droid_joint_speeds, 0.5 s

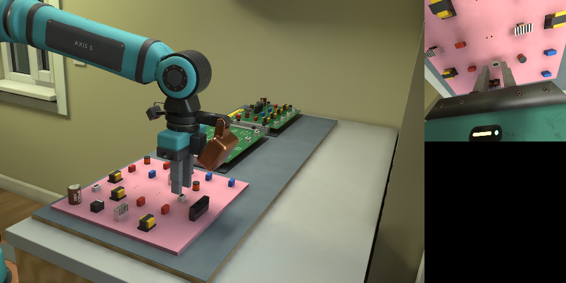R joints 0 4 97 0 78 9, 699 -1 57, 0 0 -100, 15 99 0, 27. Camera 975 -674 409, -29 90 -33, 95 32 5

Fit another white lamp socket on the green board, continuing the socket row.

[0.00, 0.00, 0.02, 0.00, -0.03, 0.00, 0.76]
